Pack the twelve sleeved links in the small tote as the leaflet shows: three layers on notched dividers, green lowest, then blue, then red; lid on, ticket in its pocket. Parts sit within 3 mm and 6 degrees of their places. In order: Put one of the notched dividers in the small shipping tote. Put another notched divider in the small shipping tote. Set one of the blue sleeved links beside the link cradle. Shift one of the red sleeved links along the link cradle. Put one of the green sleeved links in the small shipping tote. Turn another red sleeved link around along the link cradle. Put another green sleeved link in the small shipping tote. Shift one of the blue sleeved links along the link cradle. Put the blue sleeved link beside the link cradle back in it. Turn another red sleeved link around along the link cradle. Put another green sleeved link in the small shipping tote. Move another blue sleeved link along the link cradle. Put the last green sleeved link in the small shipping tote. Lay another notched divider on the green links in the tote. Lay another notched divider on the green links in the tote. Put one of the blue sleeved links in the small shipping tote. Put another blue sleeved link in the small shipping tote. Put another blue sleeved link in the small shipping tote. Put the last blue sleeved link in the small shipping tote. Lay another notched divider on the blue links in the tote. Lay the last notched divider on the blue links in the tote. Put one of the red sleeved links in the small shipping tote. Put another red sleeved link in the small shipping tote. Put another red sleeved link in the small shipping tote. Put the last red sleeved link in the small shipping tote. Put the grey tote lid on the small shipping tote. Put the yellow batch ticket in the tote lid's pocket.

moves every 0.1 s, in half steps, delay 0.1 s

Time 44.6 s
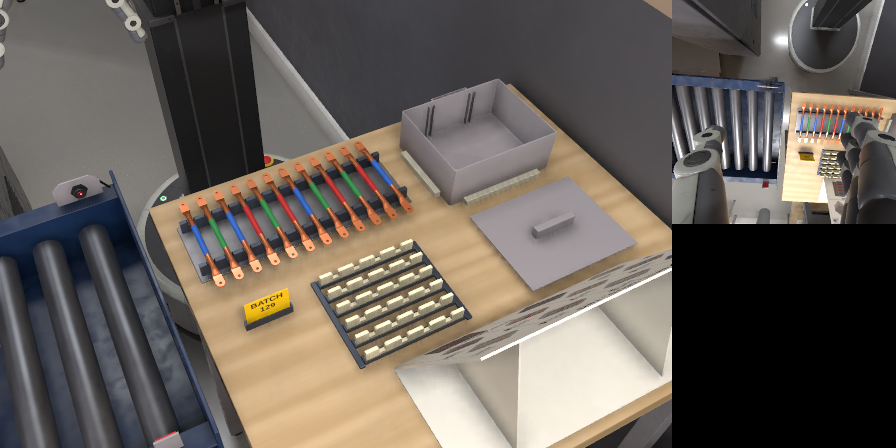C549 R410625443500600500588500547152t500408676i530590678m500590678r470590678e419522535

hold
B505500500
B518500500
B529500500
B531500499
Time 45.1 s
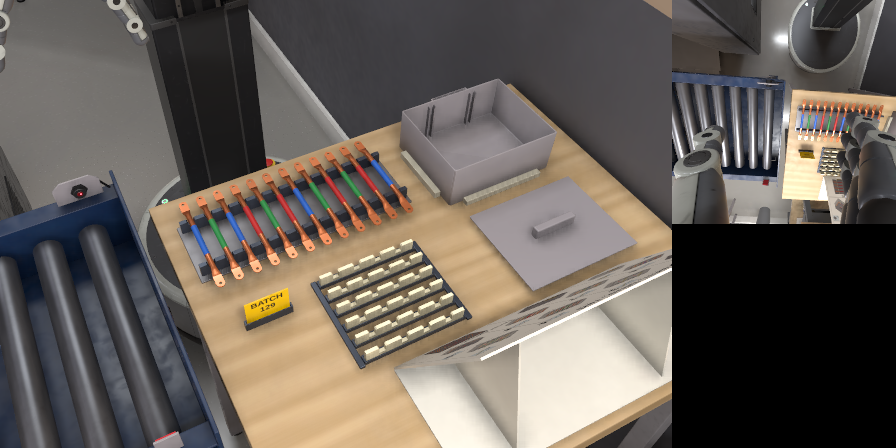C549 R412625439500600500588500547152t500408676i530590678m500590678r470590678e421522532

B522500499
hold
hold
hold
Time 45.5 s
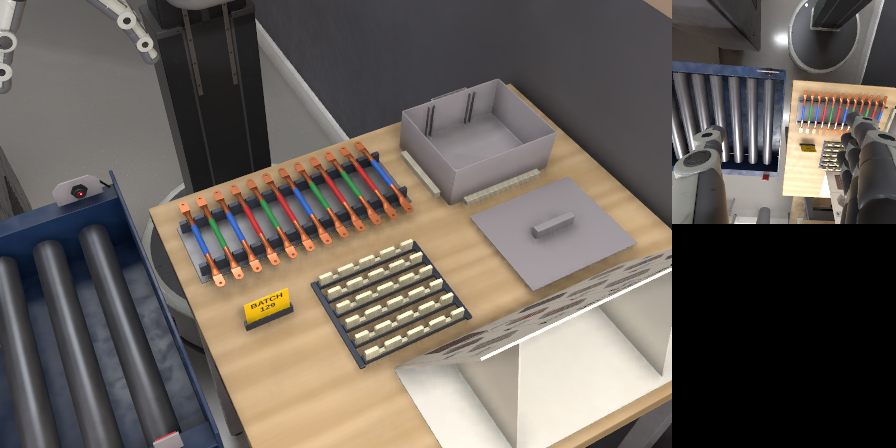C549 R415625431500600500588500547152t500408676i530590678m500590678r470590678e425522524

hold
hold
hold
hold
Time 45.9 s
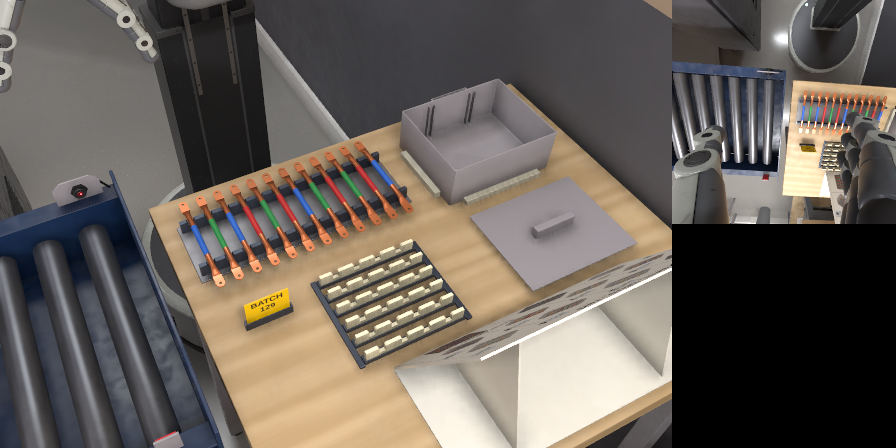C549 R415625431500600500588500547152t500408676i530590678m500590678r470590678e425522524

hold
R513510498500506500500t500503500i500497500m500497500r500497500
R530520497501514498500t500511500i500489500m500489500r500489500
R547530492501522496500t500512500i500488500m500488500r500488500
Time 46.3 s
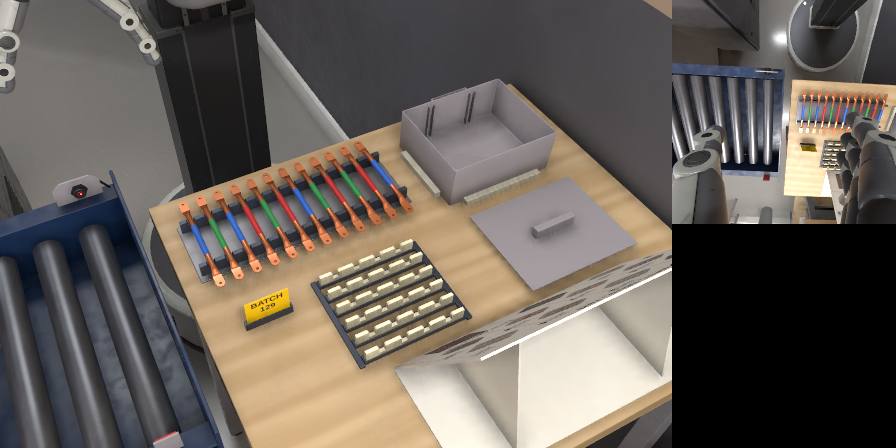C549 R417627431500600500590500544152t500409676i530588678m500588678r470588678e425522524

R558536489501528496500t500510499i500489499m500489499r500489499
R562542490501530496500t500508499i500490499m500490499r500490499
R564542491501530496500t500507500i500489500m500489500r500489500
R564540491499530496500t500506500i500488500m500488500r500488500
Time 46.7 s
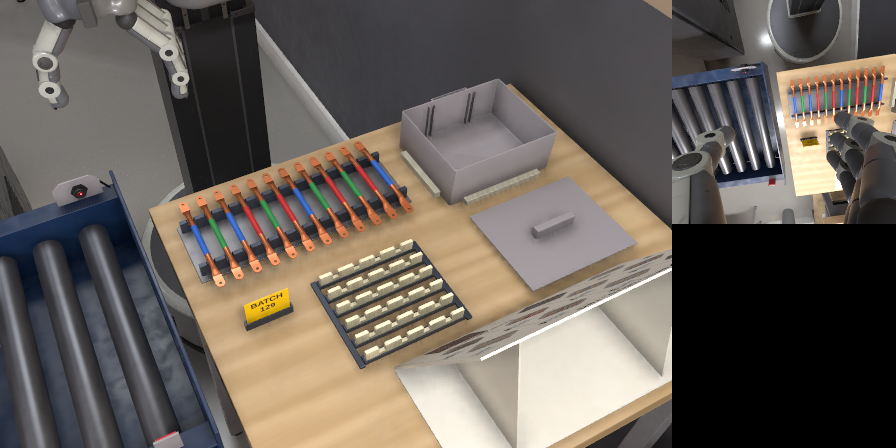C549 R430635429503600501597497523127t500422676i530573678m500573678r470573678e424524519

R564540491499530496500t500507500i500488500m500488500r500488500
R564540491499530496500t500507500i500488500m500488500r500488500
R564542491499530496500t500508499i500488500m500488500r500488500
R564542491499530496500t500509499i500488500m500488500r500488500
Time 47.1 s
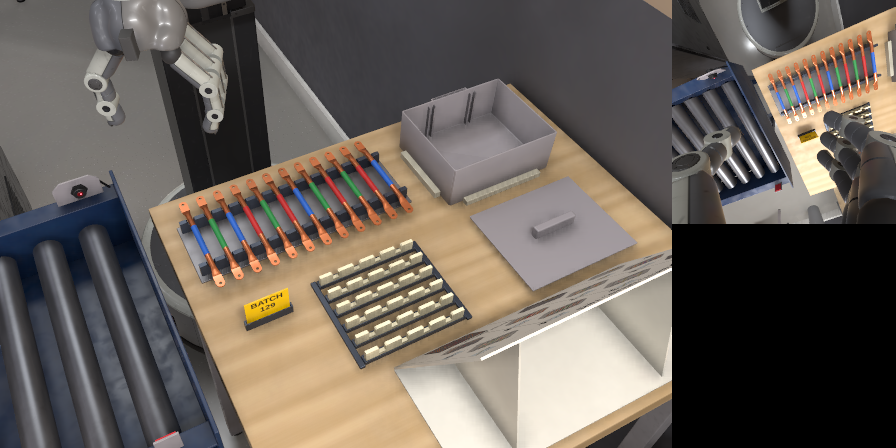C549 R444644427506600500600494500106t500430676i530559678m500559678r470559678e425526512

R564540491497530495500t500510499i500488500m500488500r500488500
R564540491497530495500t500510500i500488500m500488500r500488500
R563540493497530495500t500511500i500488500m500488500r500488500
R563542493497530495500t500511500i500488500m500488500r500488500
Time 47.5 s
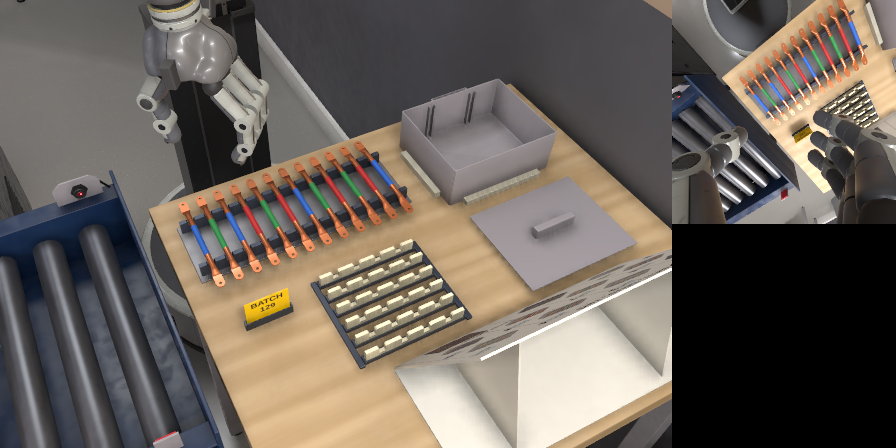C549 R459653425509600498597491477082t500440676i530545678m500545678r470545678e427529505

R562540490497530495500t500511500i500488500m500488500r500488500
R562540490497530495500t500512500i500488500m500488500r500488500
R564540491497530495500t500512500i500488500m500488500r500488500
R564540491497530497500t500512500i500488500m500488500r500488500
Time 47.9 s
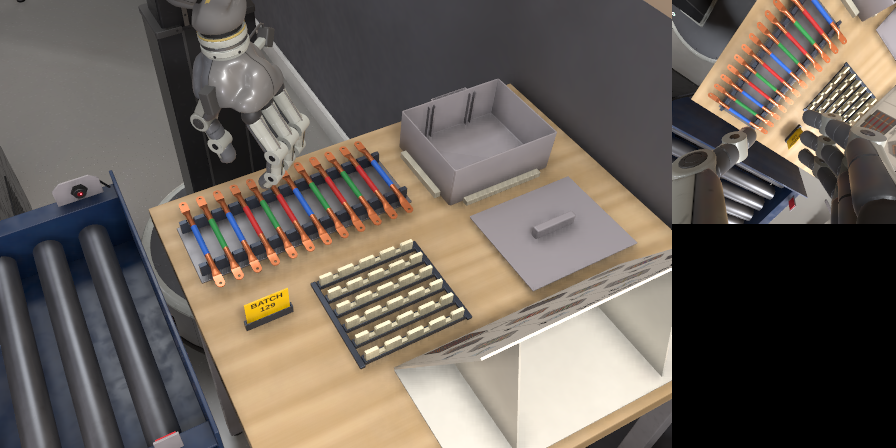C549 R473663423511599495588488454055t500452676i530531678m500531678r470531678e432532497

R564540491497530497500t500512500i500488500m500488500r500488500
R564542491495530496500t500512500i500495500m500495500r500495500
R564540491495530496500t500512500i500495500m500495500r500495500
R563540493495530496500t500512500
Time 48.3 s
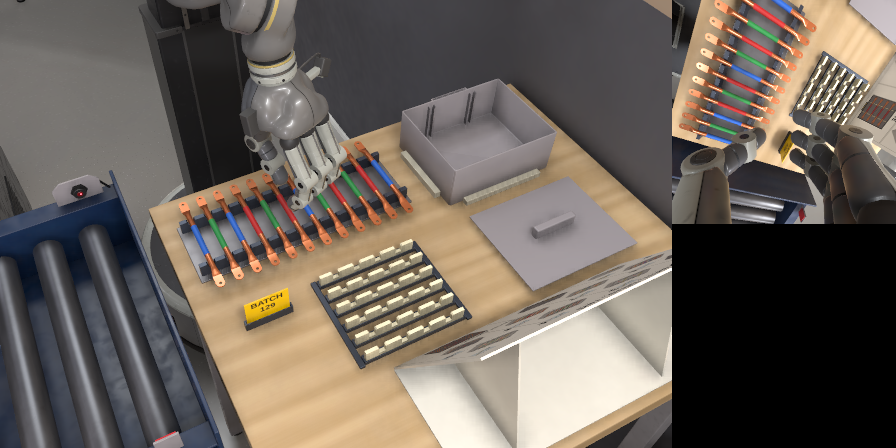C549 R487672420511599490575485435031t500465676i530520678m500520678r470520678e440536490

R563540493495530496500t500512500
R564540491497530497500t500502499i500498499m500498499r500498499
R561542492497530497500t500509497i500494498m500494498r500494498
R552546493494526498500t500505500i500499500m500499500r500499500
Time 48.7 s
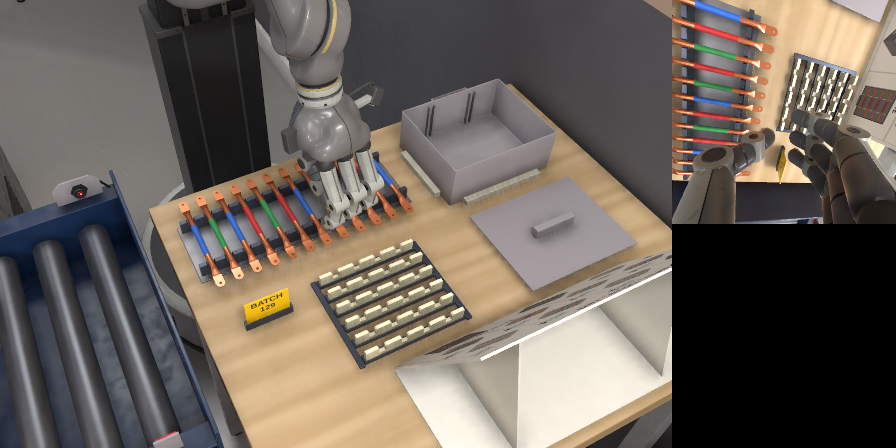C549 R501681418511598486557482420018t500475676i530517678m500517678r470517678e453541484

R544546495496520499500t500509498i500497499m500497499r500497499
R528540496498512499500t500515495i500493498m500493498r500493498
R514536496498508499500t500499500i500501500m500501500r500501500e521520486
R506534500t500497502i500504501m500504501r500504501
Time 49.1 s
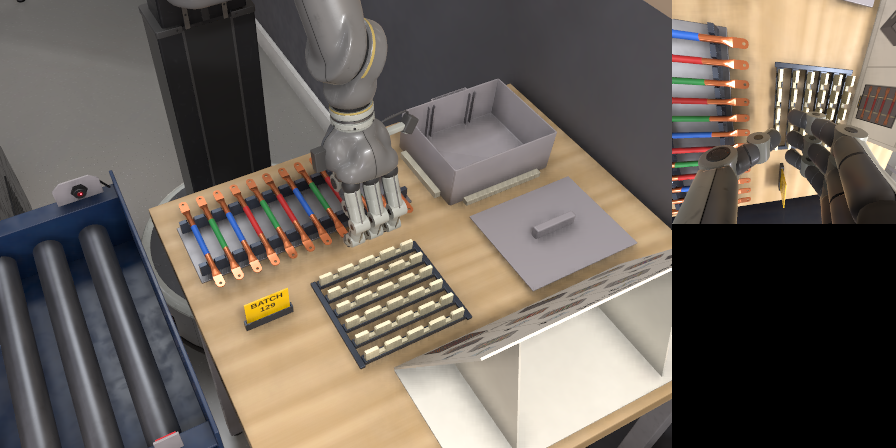C549 R509691417509598483546480413002t500486672i530512676m500512676r470512676e465547481

R504534501498502499500i500506502m500506502r500506502
R504532499
R502528501
R498516499
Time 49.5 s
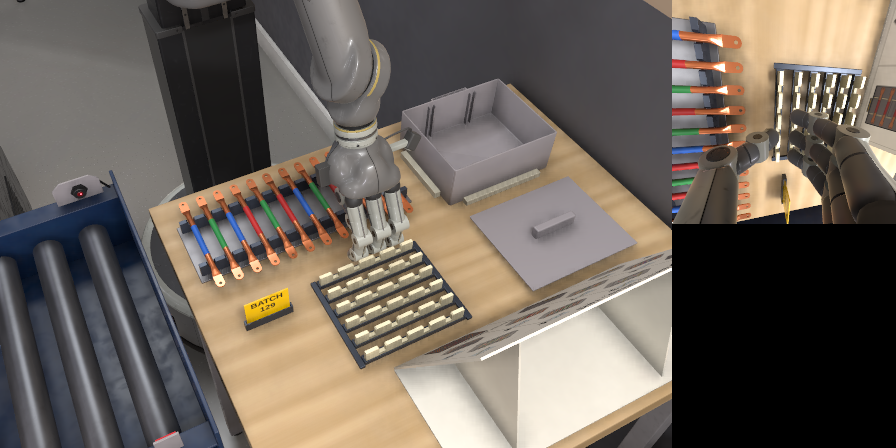C549 R511699417509598482544480413012t500481675i530517678m500517678r470517678e468552477

hold
hold
hold
R502510501
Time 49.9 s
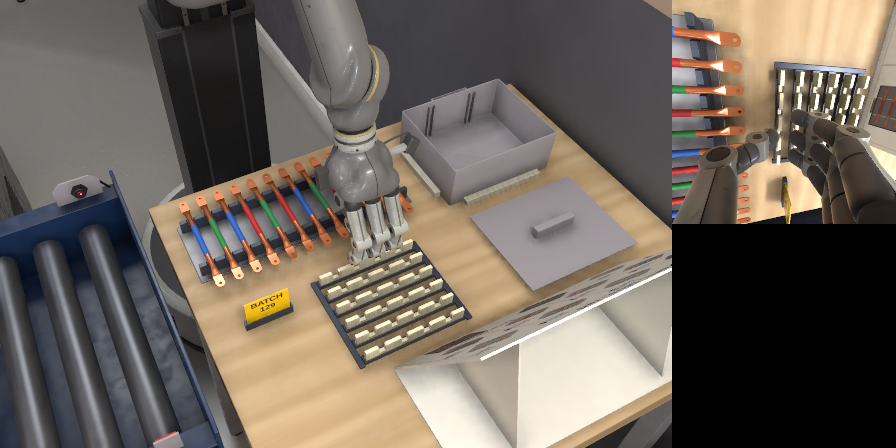C549 R510700417509598482544479413012t500481675i530517678m500517678r470517678e469553477

R502520501
R504526501
R504526501
R501526503
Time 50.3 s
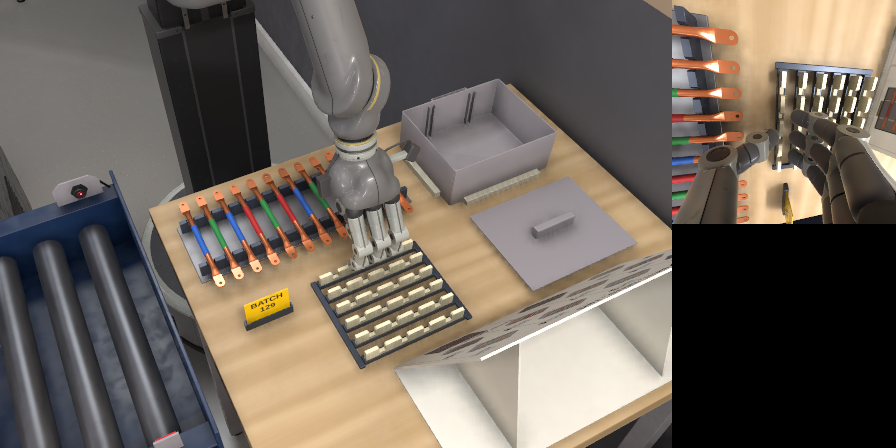C549 R511704417509598482544480413012t500481675i530517678m500517678r470517678e470555475

R499522502
R497520501
R498518499
R500510500
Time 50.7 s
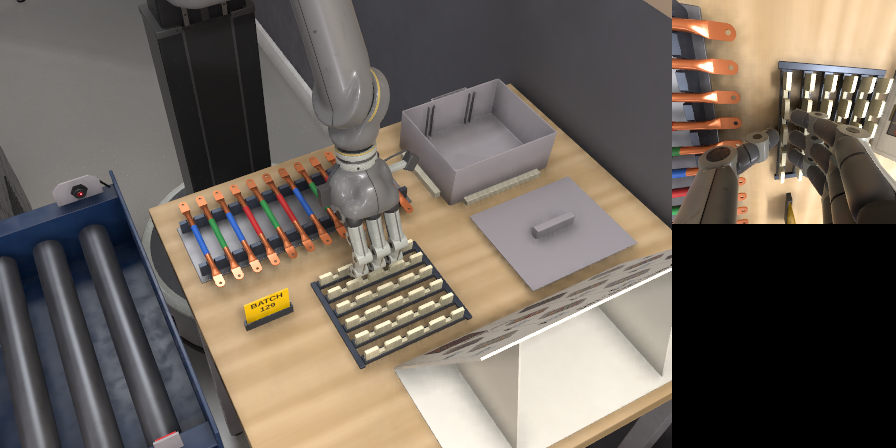C549 R511709417509598482544480413012t500481675i530517678m500517678r470517678e472559473

hold
hold
R500500500t500503500i500496500m500496500r500496500
Rt500504500i500495500m500495500r500495500
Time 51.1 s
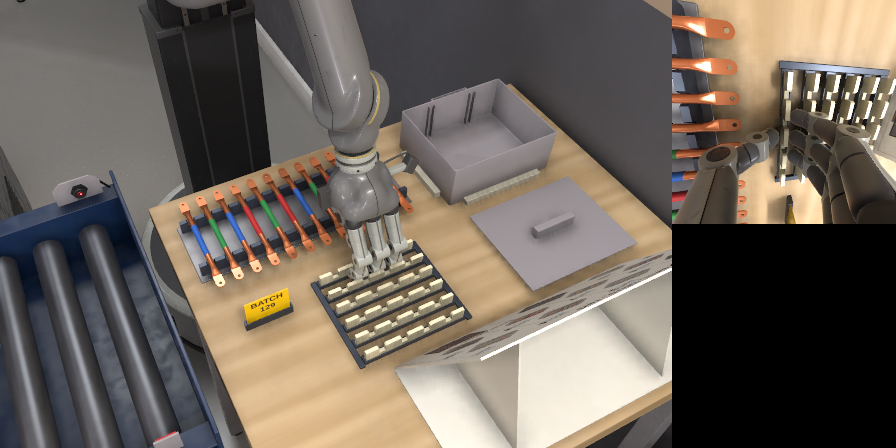C549 R511710417509598482544479413012t500481675i530517678m500517678r470517678e473559473

Ri500495500m500495500r500495500
Rt500504500i500495500m500495500r500495500
Rt500504500i500495500m500495500r500495500
Rt500499500i500499500m500498500r500495500
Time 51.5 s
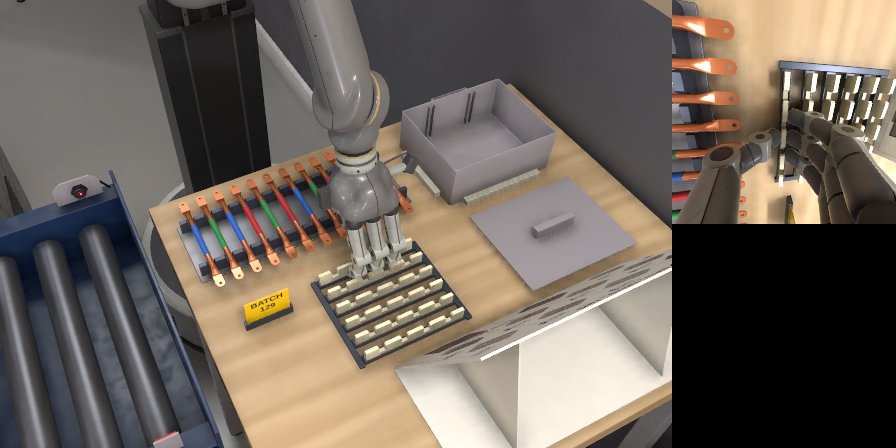C549 R511710417509598482544479413004t500485676i530512678m500512678r470512678e473559473

Rt500506497i500497498m500497498r500497498
Rt500513494i500494497m500494497r500494497
Rt500519491i500491496m500491496r500492496
Rr500492496
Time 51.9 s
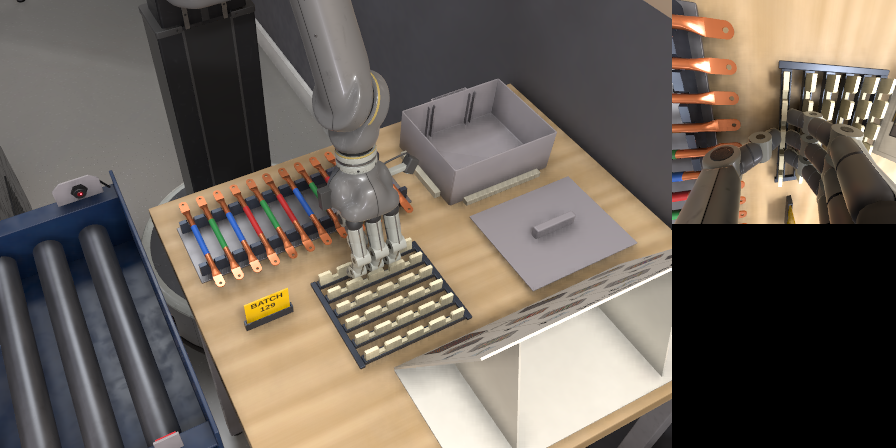C549 R511710417509598482544479413001t500486675i530510678m500510678r470510678e473559473

Ri500491496m500491496r500491496
hold
hold
R500490500
R499480502500502500500
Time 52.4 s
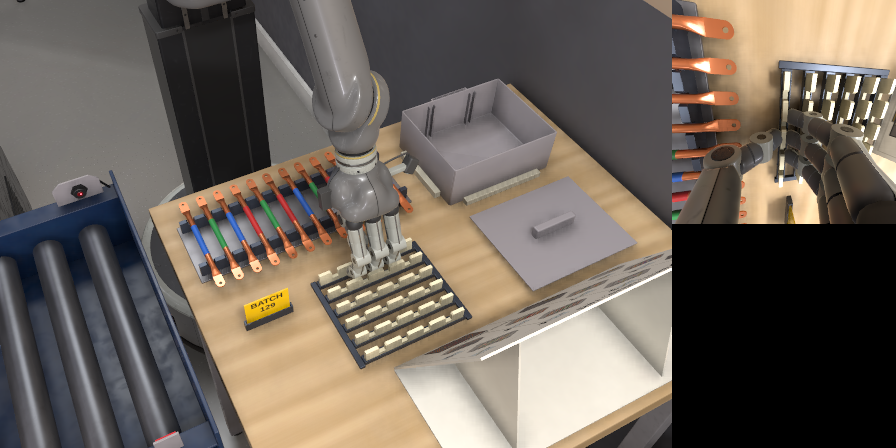C549 R511710417509598482544479413000t500486675i530510678m500510678r470510678e473559473

R503470505500504500500
R511462512500510500500
R527452536501528503500
R544444560501544503500
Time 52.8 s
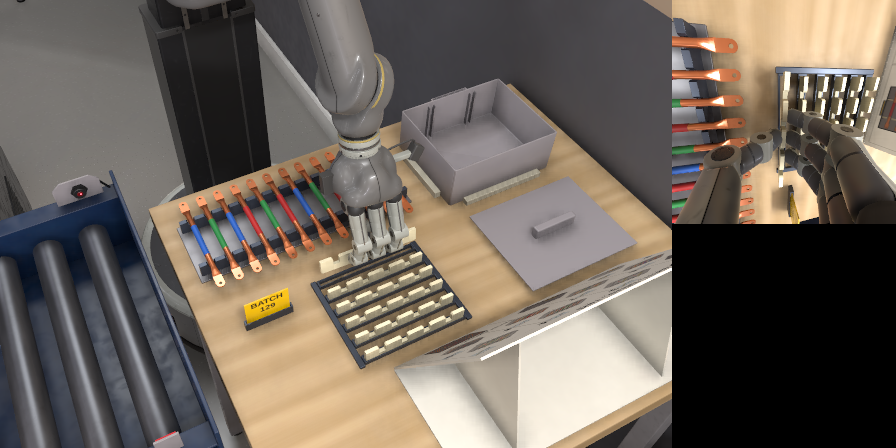C549 R512703419508598481538480410000t500486675i530510678m500510678r470510678e473555477

R552448573501552504500
R554454576503556505500
R559456579503562505500
R565456586503568503500e556484583
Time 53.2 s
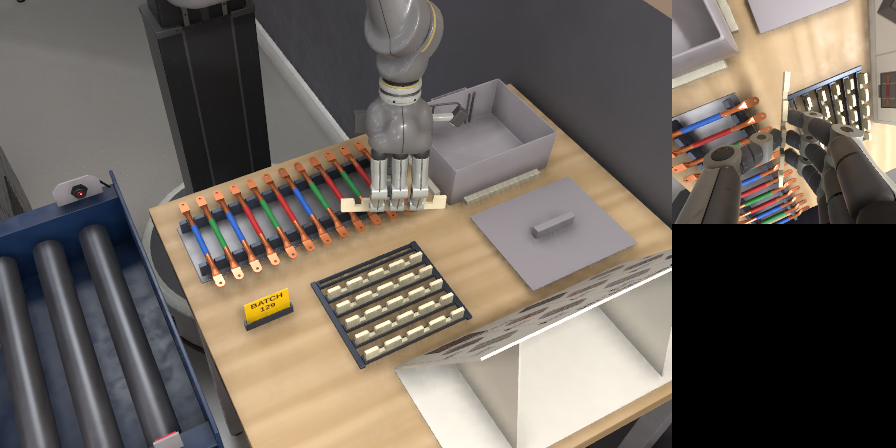C549 R523692435498598481499481402000t500486675i530510678m500510678r470510678e487546494

R569460593505572504500e548492574
R567464592505572504500e546498567
R567472592505572504500e542504561
R567478594506572502500e538508552
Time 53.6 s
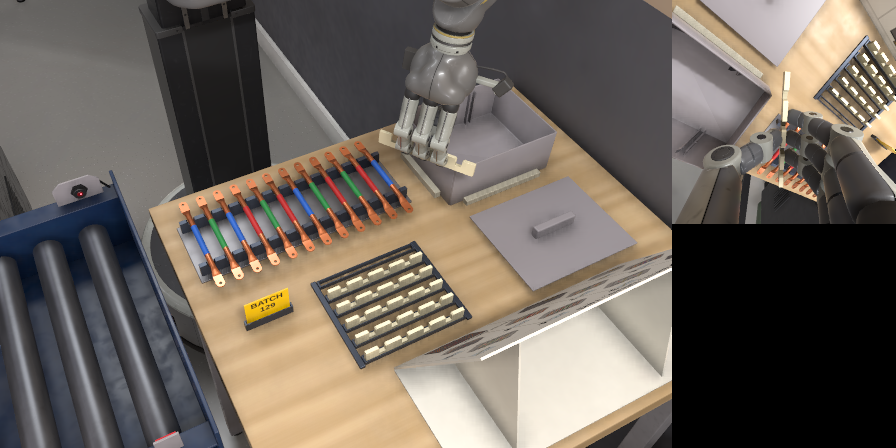C549 R538683455488599488449484416000t500486675i530510678m500510678r470510678e498544511

R561488586506566502500e535512542
R552500573504558501500e532516531
R538514552502542501500
R522524530503524499500
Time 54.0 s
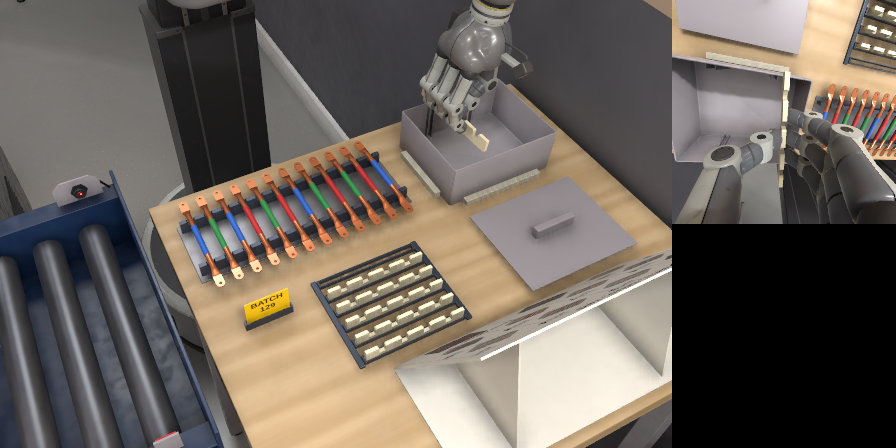C549 R551682473484599498416485448000t500486675i530510678m500510678r470510678e505546521

R508522513503510499500
R501510503
hold
hold
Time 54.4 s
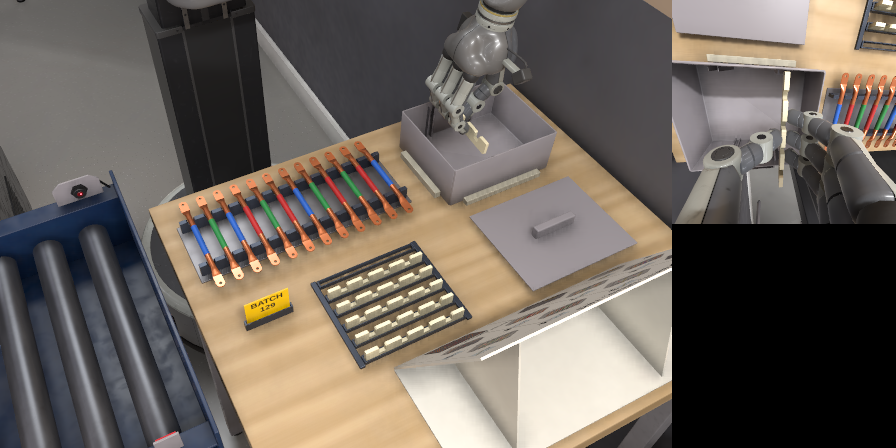C549 R553685476484599500412486455000t500486675i530510678m500510678r470510678e508549522

R500500500
R500506500501500498500
R499514502502500494500
R497516501502500492500
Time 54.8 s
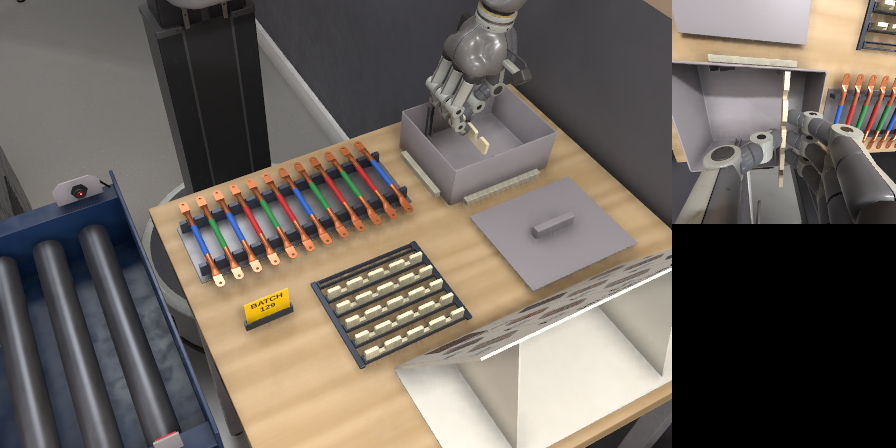C549 R553686476485599500412487454000t500486675i530510678m500510678r470510678e508549522

R499512497
R501510498501500496500
R501508498499500497500
R501506498495500496500
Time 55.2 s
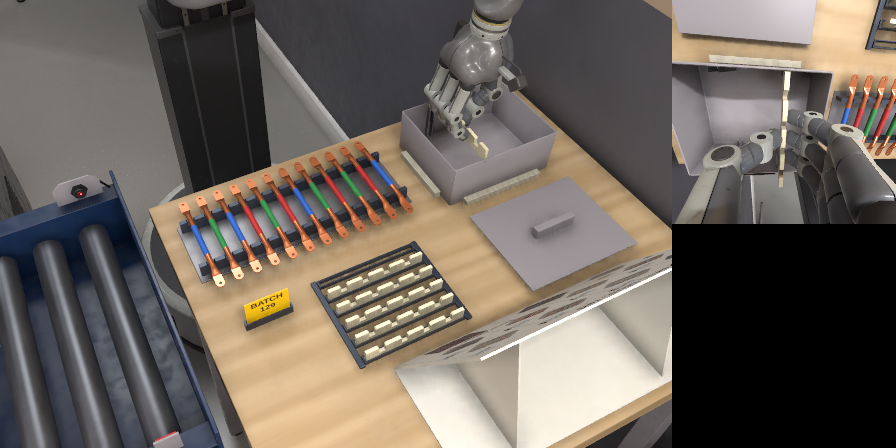C549 R553689476489599501411491454000t500486675i530510678m500510678r470510678e508549520

R500504500493500496500
R499506502493500496500
R499510502494500498500
R497510501
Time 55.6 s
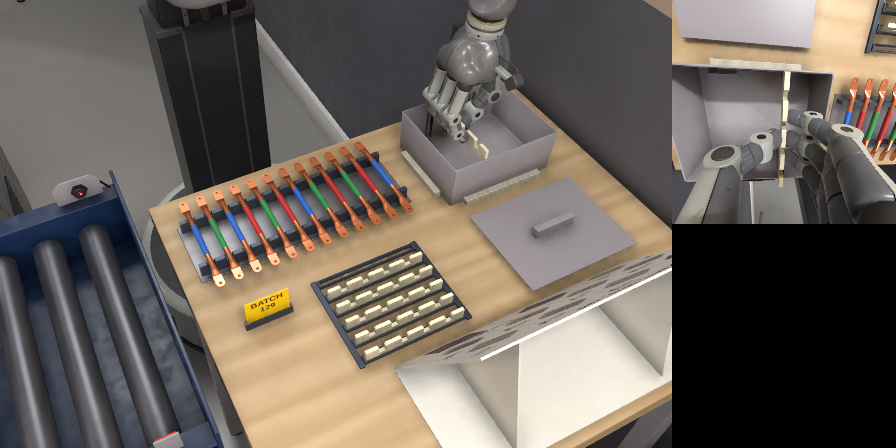C549 R553691476492600497411491455000t500486675i530510678m500510678r470510678e508549521

R497510501498500499500
R497508501
hold
hold
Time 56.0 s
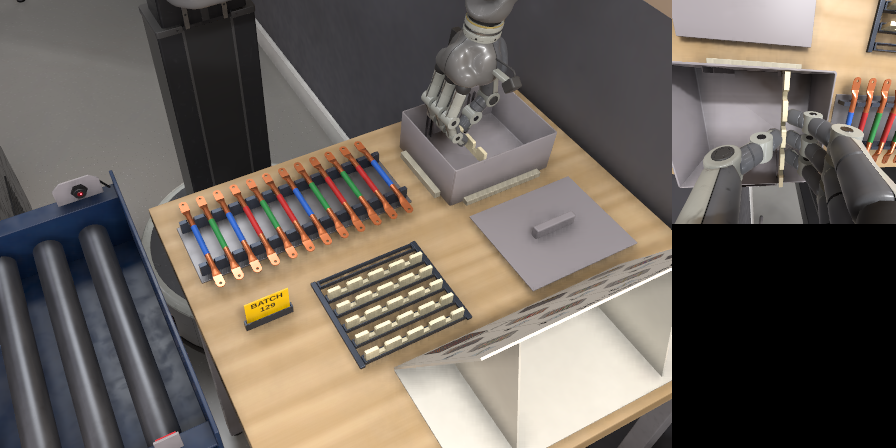C549 R552693476492600495411491455000t500486675i530510678m500510678r470510678e509549522

R500500500
hold
R500508500
R500522500499500502500
R500538500
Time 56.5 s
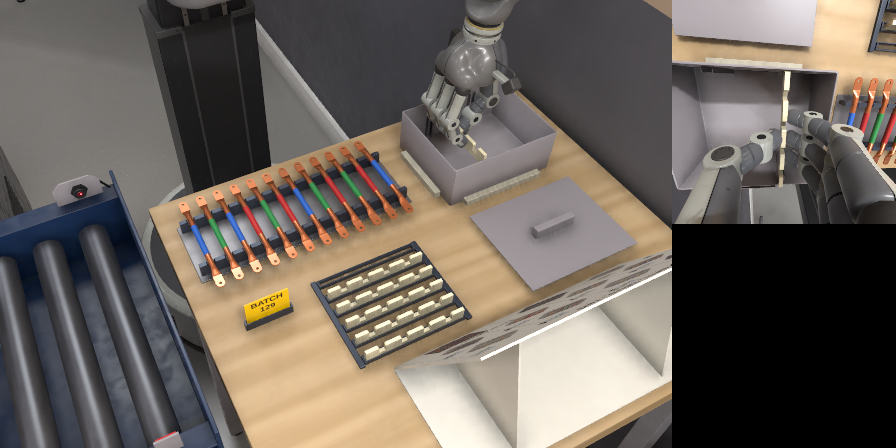C549 R553694476492600495411490455000t500486675i530510678m500510678r470510678e509550522

R502550501499500504500
R502550501
R502546501497500501500
R500536500
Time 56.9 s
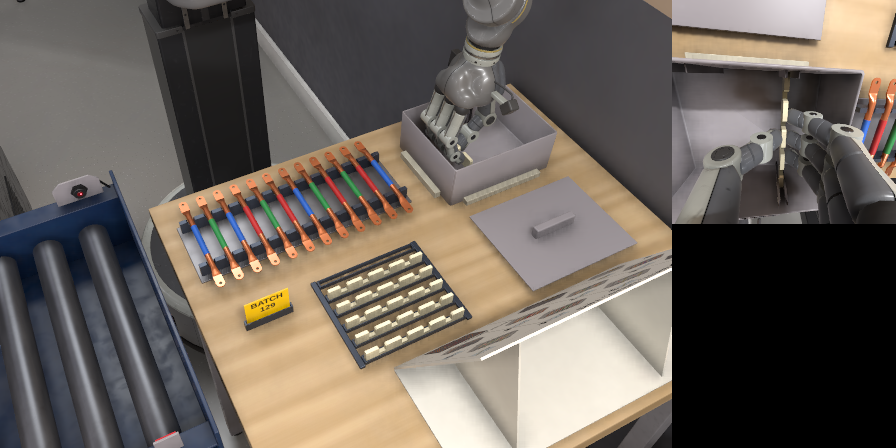C549 R553704476489599495411488455000t500487675i530510678m500510678r470510678e515557521

R500524500
R500512500500500500500
R500504500
Rt500508497i500495498m500495498r500495498
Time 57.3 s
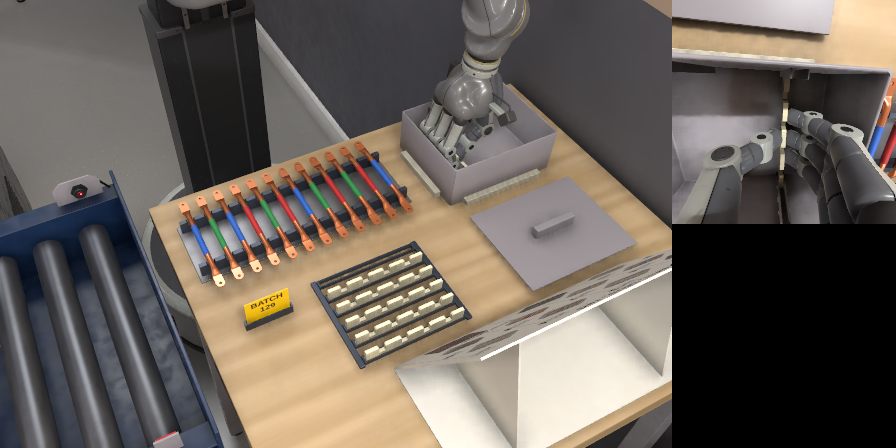C549 R553709476489599494412487455000t500487675i530510678m500510678r470510678e518561520

Rt500499500i500499500m500499500r500499500
Rt500498500i500502500m500502500r500502500
Rt500497500i500503500m500503500r500503500
Rt500497500i500504500m500504500r500504500
hold
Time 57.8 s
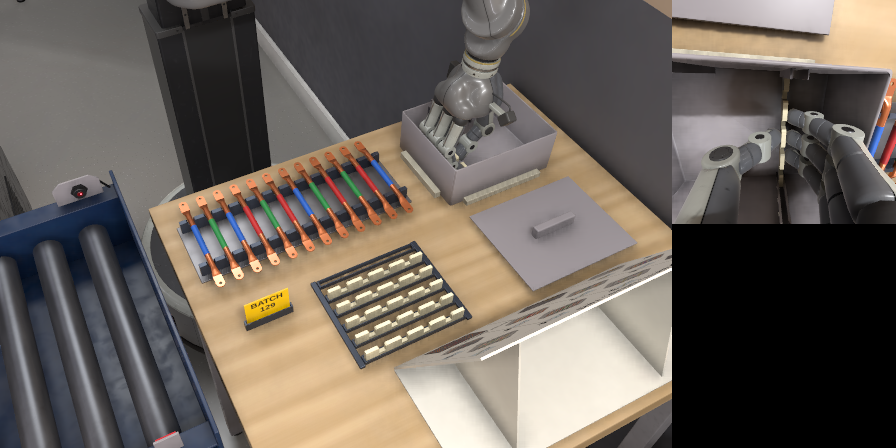C549 R553709476489599494412487455005t500484675i530512678m500512678r470512678e518561520

Rt500499500i500503500m500503500r500503500
Rr500503500
Rt500499501i500502500m500502500
hold
hold
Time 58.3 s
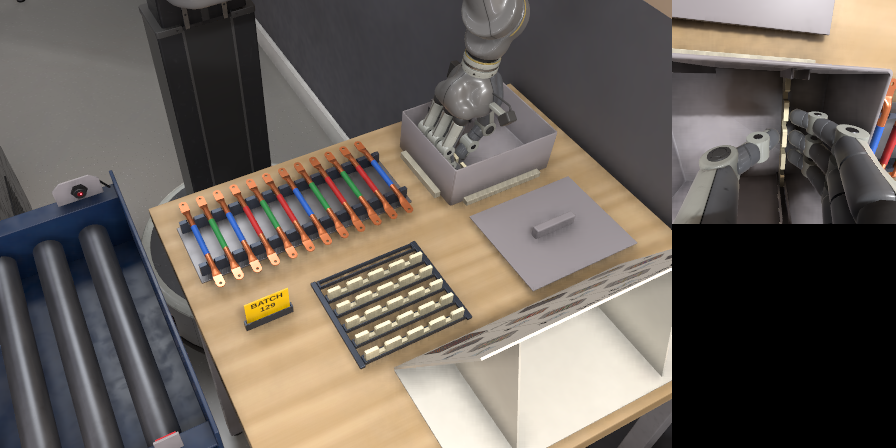C549 R553709476489599494412487455011t500482676i530516678m500516678r470517678e518561520

R500490500
R502478501
R503460503
R504444501500498500500
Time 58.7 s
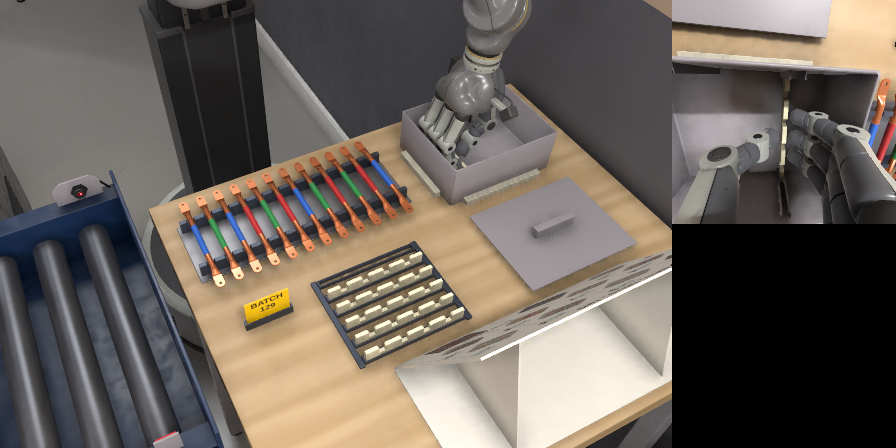C549 R553706476489599494411487455012t500481676i530517678m500517678r470517678e517559521

R500422492500490500500
R494410479499482502500
R480420456499468504500
R466438435499456504500
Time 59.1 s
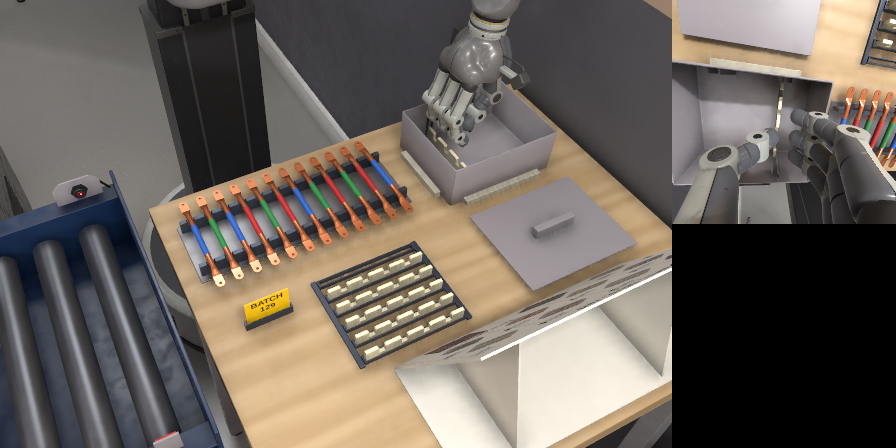C549 R553688473490599492417487446012t500481676i530517678m500517678r470517678e510550523

R451462415499444504500
R443480400499432504500
R437500394497428501500
R433516393497430501500
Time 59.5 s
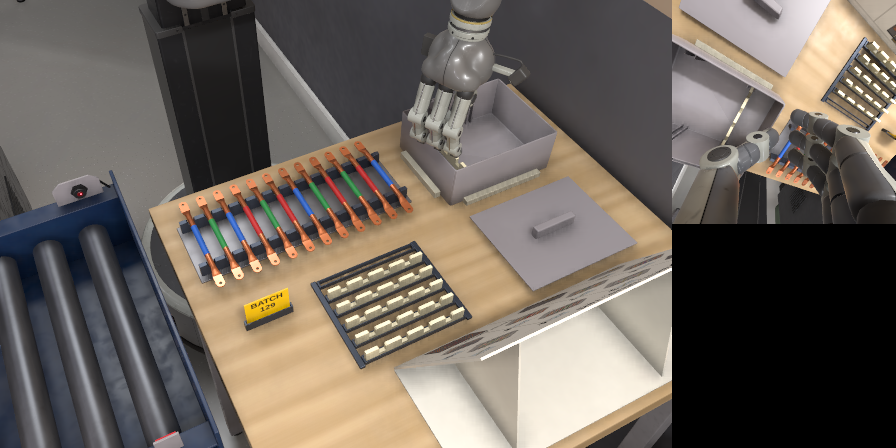C549 R542681454492599487450484415012t500481676i530517678m500517678r470517678e500544515

R432528395496430501500
R434536397496430501500
R435544400496434499500
R438548403496438499500
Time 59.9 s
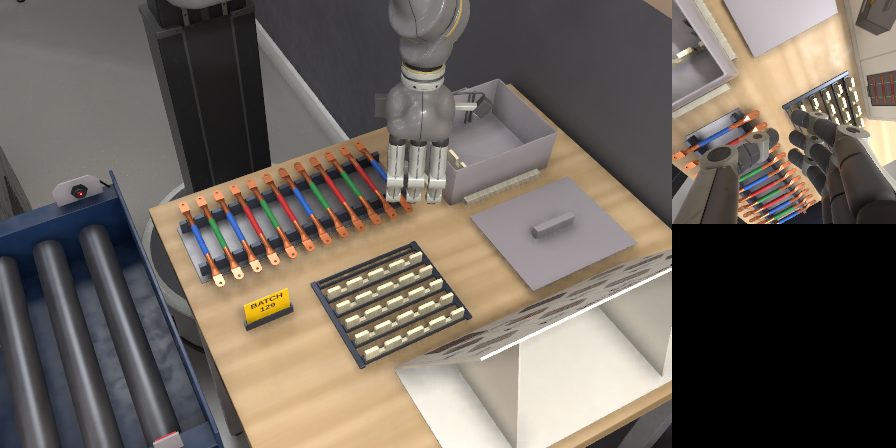C549 R527688431500598482501482402012t500481676i530517678m500517678r470517678e489546498

R443552415496444499500
R452554426497450497500
R468548450499466497500
R482536471499482497500
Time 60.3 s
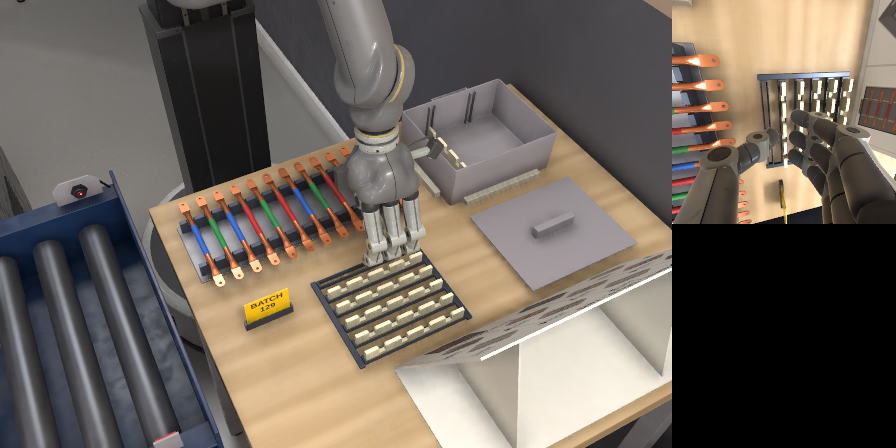C549 R515699412508598482540480410012t500481676i530517678m500517678r470517678e476554479

R495520490
hold
hold
hold
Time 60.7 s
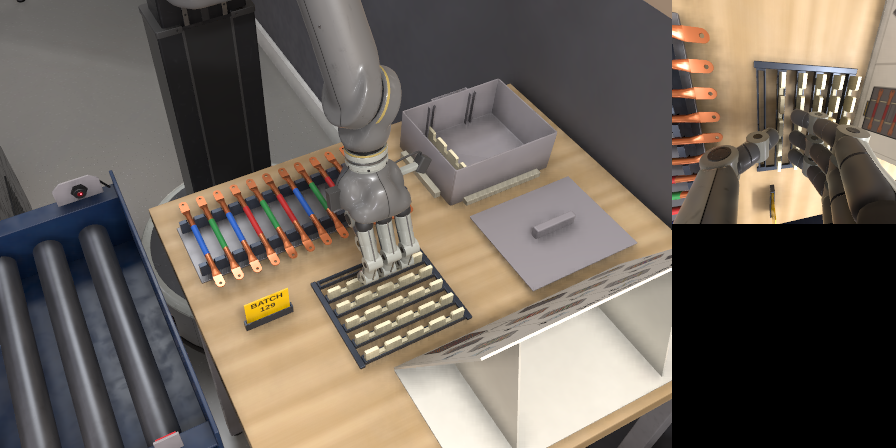C549 R514703410510598482544479413012t500481676i530517678m500517678r470517678e472558474

R501510503
R501518503
R500522500
R500522500
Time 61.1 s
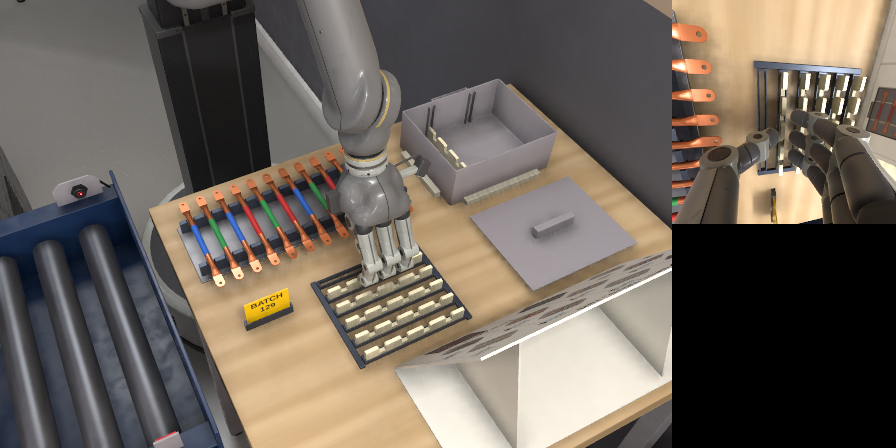C549 R514706410510598482544479412012t500481676i530517678m500517678r470517678e473560473

R499522502
R500518500
R500510500
Rt500498500
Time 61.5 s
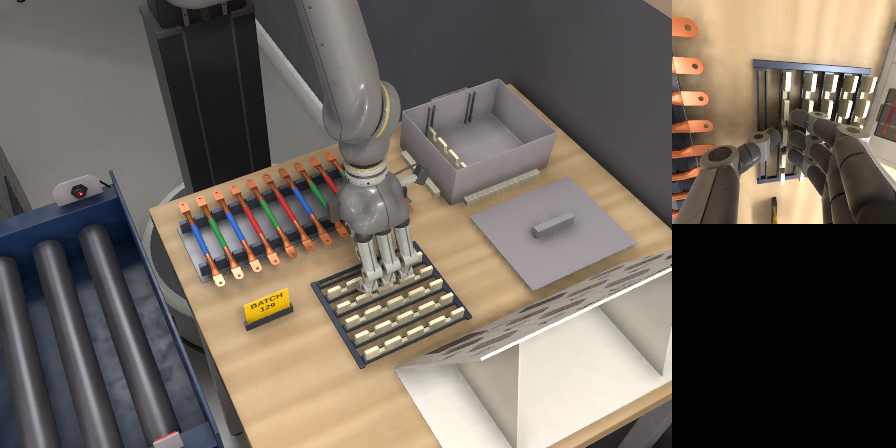C549 R514710410510598482544479412011t500483675i530517678m500517678r470517678e474562472

Rt500503501i500496500m500496500r500495500
Rt500504501i500495500m500495500
Rt500503501i500495500m500495500r500495500
Rt500504500i500495500m500495500r500494500
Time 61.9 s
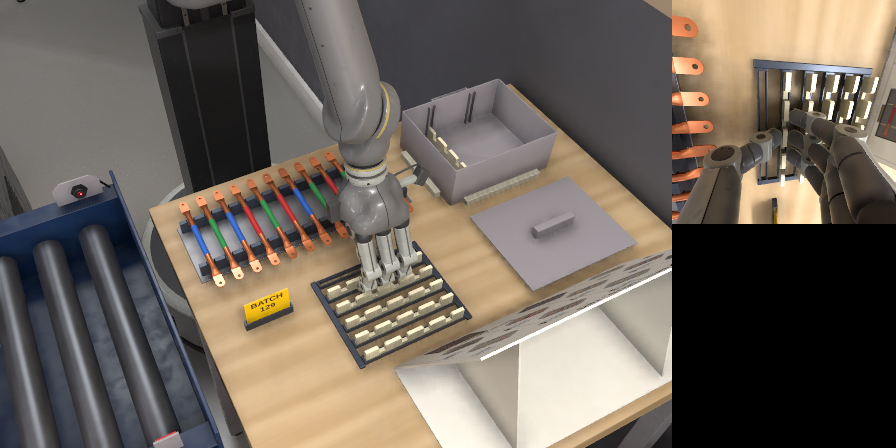C549 R514710411510598482544479412004t500486676i530514678m500514678r470514678e474563471

Rt500503499i500498499m500498499r500498499
Rt500510496i500495498m500495498r500495498
Rt500517492i500492496m500492496r500492496
Rt500519491i500491496m500491496r500490496
Ri500490496m500490496r500489496
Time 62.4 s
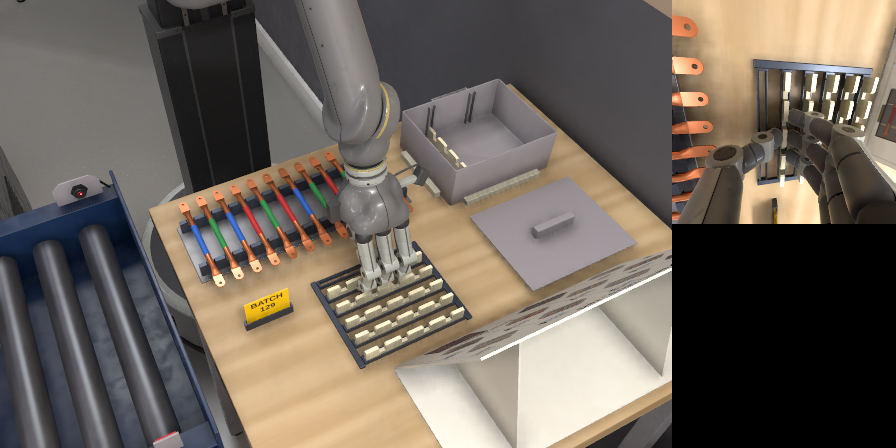C549 R514710411510598482544479412001t500488675i530512678m500512678r470512678e475563471

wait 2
R500492500
R500482500
R500470500e489482509
R503460503499496502500e486474512
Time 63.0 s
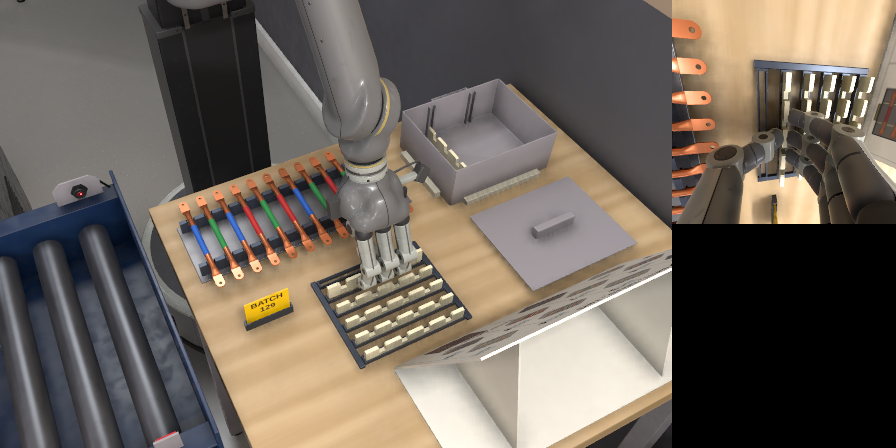C549 R514708411510598482544479412000t500488675i530512678m500512678r470512678e474561472

R515444519499488502500
R528432536500478500500
R545428558501466503500
R558436575501456504500
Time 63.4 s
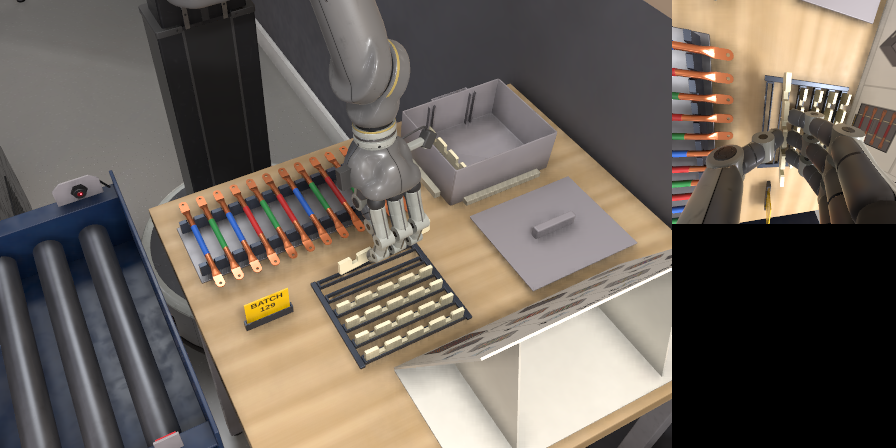C549 R519695416511598482554479419000t500488675i530512678m500512678r470512678e471553477

R567448586501448504500
R568458591501446504500
R570464591501444503500
R574470592501444503500
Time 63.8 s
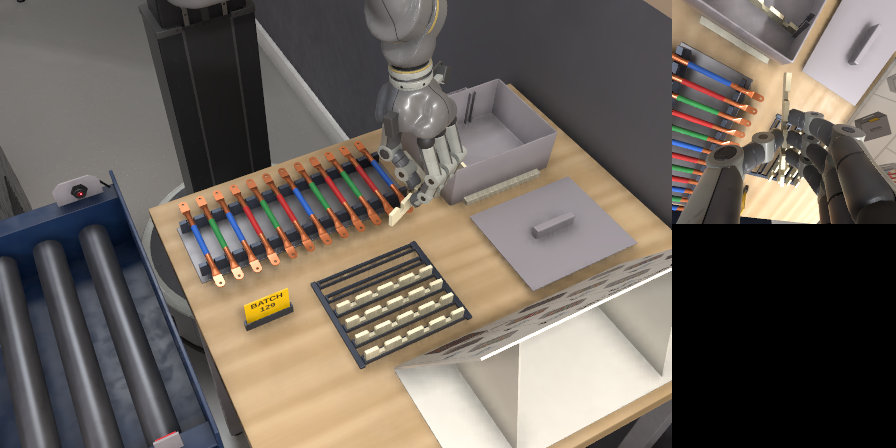C549 R533683436514598487582481446000t500488675i530512678m500512678r470512678e470544486

R573478594501444504500
R573484594499444504500
R575488595499442504500
R575492595499442502500
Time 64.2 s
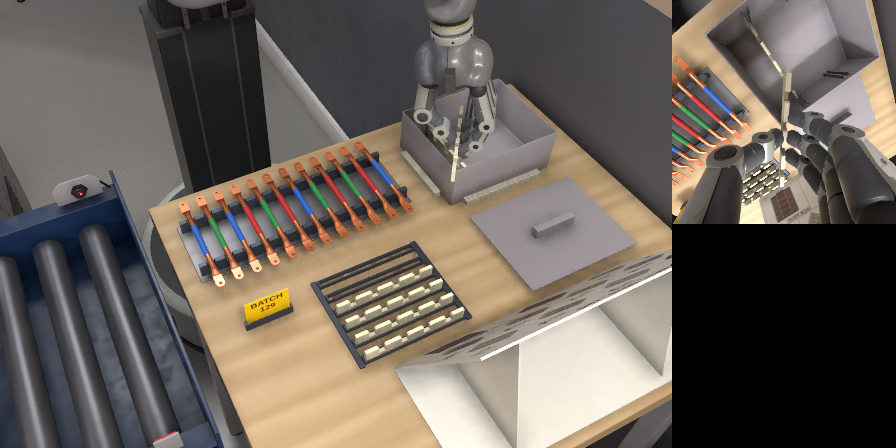C549 R550679457516598493598483487000t500488675i530512678m500512678r470512678e474542491

R573500594499444502500
R571506594499444502500
R566518584497450501500
R554526567498460499500
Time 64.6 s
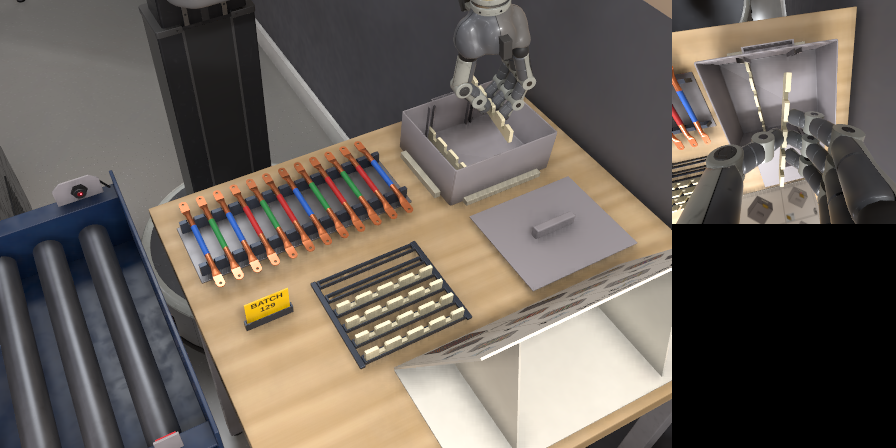C549 R566679477516599498594486530000t500488675i530512678m500512678r470512678e481544493

R532528544500474500500
R515524519500488500500
R505514506
R499506502
